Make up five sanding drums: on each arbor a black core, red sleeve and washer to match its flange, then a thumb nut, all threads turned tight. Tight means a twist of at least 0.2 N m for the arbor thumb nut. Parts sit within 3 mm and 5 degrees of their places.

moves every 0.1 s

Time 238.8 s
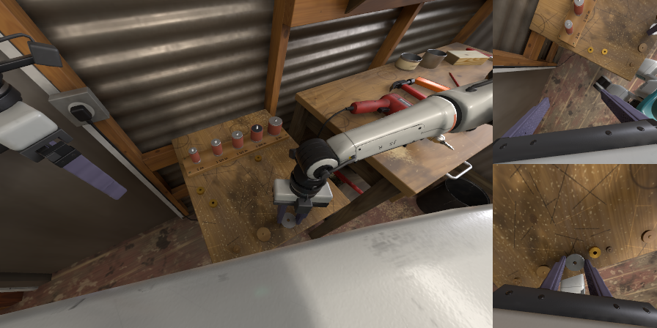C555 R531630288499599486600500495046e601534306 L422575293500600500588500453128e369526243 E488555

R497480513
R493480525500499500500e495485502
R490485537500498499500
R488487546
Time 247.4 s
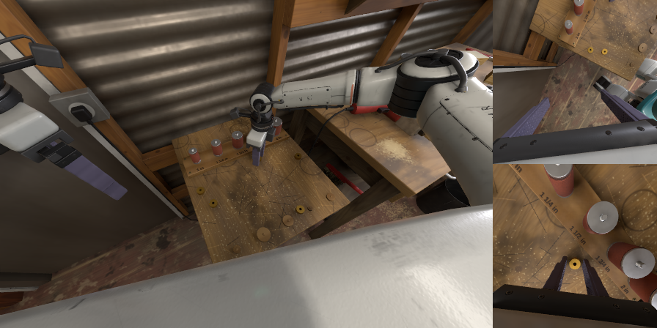C555 R511631348500600500539500592039e574538316 L422576293500600500588500453128e369527243 E488555

hold
hold
hold
hold
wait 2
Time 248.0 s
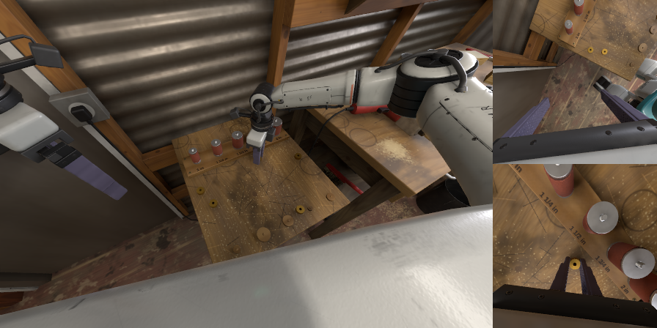C555 R511632348500600500539500592024e574538316 L422576293500600500588500453128e369527243 E488555

R500489500500494500500
R499478501500489500500
R499476501500485500500
R498480501500483500500
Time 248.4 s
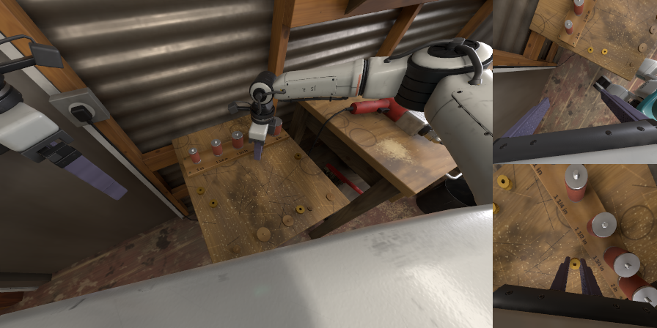C555 R511624348500600500522500597024e575535316 L422576293500600500588500453128e369527243 E488555

R497482502500482500500
R497483503500482500500
R496485503500482500500e497490500
R495486504500482500500
